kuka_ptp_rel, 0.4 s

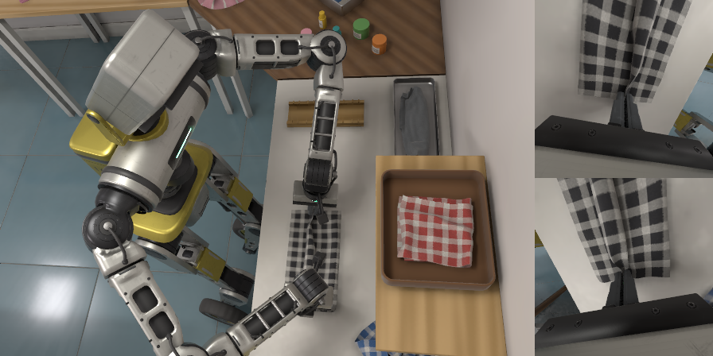R joints 61 39 -87 96 73 -81 -47, 392 -163 25, -15 1 -99, 96 24 -14, 2. L joints 73 31 -108 107 76 -67 3, 332 80 25, -13 -8 -99, -96 -25 14, 2. Torso joints 445. Base. Camera 592 -376 1222, -30 38 -88, 92 34 -17

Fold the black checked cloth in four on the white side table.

R: PTP_REL {A1 -1.67, A2 2.35, A3 -0.75, A4 4.73, A5 -7.19, A6 4.82, A7 3.63}
R: GRIP(2.4)
L: PTP_REL {A1 -0.38, A2 -0.97, A3 -2.31, A4 3.05, A5 -9.78, A6 -0.47, A7 7.51}
L: GRIP(2.7)
